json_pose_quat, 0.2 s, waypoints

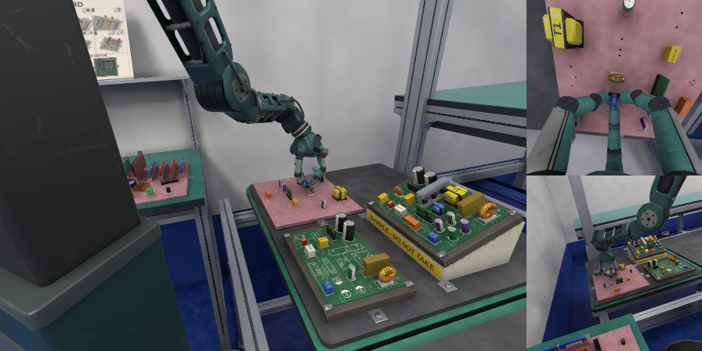R 501 -113 -9, 0 0 -100, -28 96 0, 20, tips 0 -18 152, 16 9 152, -15 9 152. Base. Camera -208 -304 334, 83 40 -40, 41 -91 -6
{"arm": {"position": [0.501, -0.113, -0.009], "rotation": [0.000, -0.143, 0.990, -0.001], "gripper": 0.020, "thumb": [0.000, -0.018, 0.152], "index": [0.016, 0.009, 0.152], "middle": [-0.015, 0.009, 0.152]}, "base": [0.000, 0.000, 0.000]}

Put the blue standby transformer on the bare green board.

{"arm": {"position": [0.502, -0.113, -0.009], "gripper": 0.005, "thumb": [0.000, -0.010, 0.148], "index": [0.006, 0.003, 0.147], "middle": [-0.006, 0.004, 0.147]}}
